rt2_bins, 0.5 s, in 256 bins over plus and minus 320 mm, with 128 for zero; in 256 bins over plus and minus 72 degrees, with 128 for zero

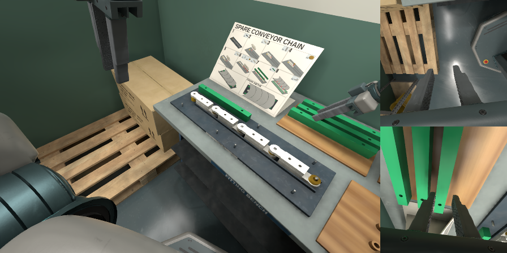R 757 -223 75, 22 43 -88, -92 39 -4, 34. L 339 307 345, -5 22 -98, -34 -92 -19, 40. Base. Head 26 48. Camera 126 34 512, 61 29 -74, 43 -90 0

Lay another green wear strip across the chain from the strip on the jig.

0 128 127 127 130 129 128 187 128 128 128 128 128 128 176 128 128 128 128 128
